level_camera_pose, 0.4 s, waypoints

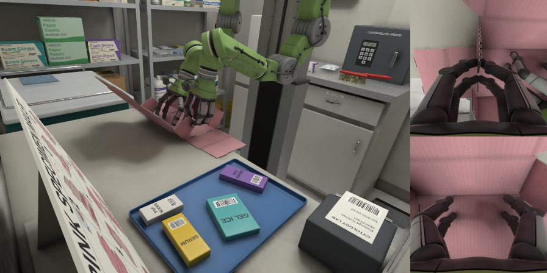R -114 373 855, -35 88 -32, -68 0 74, 90, tips 18 -53 147, 18 53 147, -18 53 146, -18 -53 146. L -14 340 762, -19 98 -6, -66 -8 75, 0, tips 19 5 146, 18 -7 146, -18 -5 145, -18 5 145. Base. Camera 1279, 2 46 89, 100 -5 0
R471593464465588468432500574090t500500500i500500500m500500500r500500500 L496585440481598494434492575000t500500500i500500500m500500500r500500500 B500500500

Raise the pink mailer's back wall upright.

R472598465466589469433500574090m500497502r500497501 L501591444476597490434492575000t499477486i500535477m500532478r500468478
